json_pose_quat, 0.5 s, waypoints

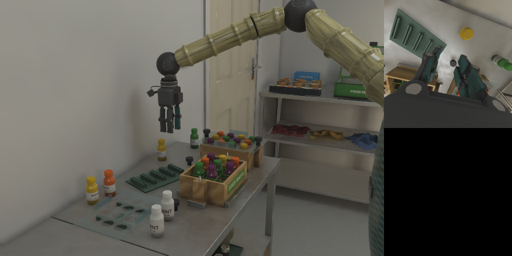R 851 -394 983, -1 1 -100, -14 -99 -1, 42. Base. Camera 316 845 1399, 33 -90 -30, -94 -34 -1
{"arm": {"position": [0.851, -0.394, 0.983], "rotation": [0.005, -0.998, 0.070, 0.004], "gripper": 0.042}, "base": [0.000, 0.000, 0.000]}

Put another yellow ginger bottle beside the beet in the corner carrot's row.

{"arm": {"position": [0.912, -0.440, 0.945], "rotation": [0.005, -0.998, 0.070, 0.000]}}
